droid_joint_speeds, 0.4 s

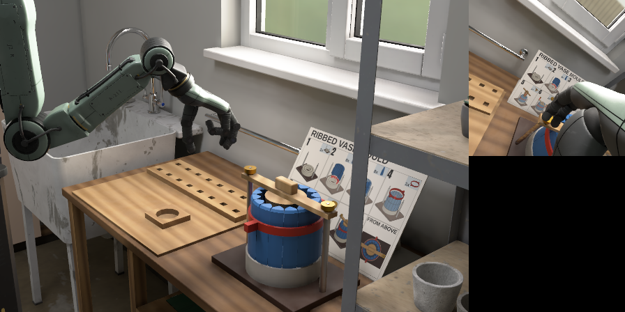R joints 48 -5 132 11 -91 -15, 395 -267 316, 1 -1 -100, 87 -49 1, 69, tips 19 12 148, 31 100 150, 8 101 150, -13 49 79. Torso joints 831. Camera -701 -1155 814, 75 56 -35, 59 -80 0

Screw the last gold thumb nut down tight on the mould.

[0.00, -0.11, 0.15, -0.04, -0.04, 0.05, 0.40, 0.000, 0.000, 0.000, 0.000, 0.000, 0.000, 0.000, 0.000, 0.000, 0.000, 0.000, 0.000, 0.000]
